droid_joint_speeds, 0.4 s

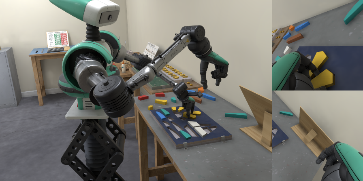R joints 72 69 -46 109 86 -80 8, 476 -262 1219, 1 0 -100, 87 49 1, 27, tips 15 18 125, 15 76 126, 7 44 74, -10 40 66, -21 39 60. L joints 60 40 -86 96 29 -96 121, 484 216 884, 3 3 -100, -51 -86 -4, 13, tips 15 -27 125, 15 -68 125, 6 -43 69, -10 -41 61, -22 -40 55. Torso joints 364. Base. Camera 233 -1201 1522, -4 95 -32, 100 2 -5

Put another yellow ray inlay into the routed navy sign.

[0.00, 0.00, 0.00, 0.00, 0.00, 0.00, 0.00, 0.72, 0.000, 0.000, 0.000, 0.000, 0.000, 0.000, 0.000, 0.000, 0.000, 0.000, 0.000, 0.000, 0.000, 0.000, 0.000, 0.00, 0.00, 0.00, 0.01, 0.00, -0.01, 0.00, 1.00, 0.000, 0.000, 0.000, 0.000, 0.000, 0.000, 0.000, 0.000, 0.000, 0.000, 0.000, 0.000, 0.000, 0.000, 0.000, 0.000, 0.000, 0.000, 0.000]
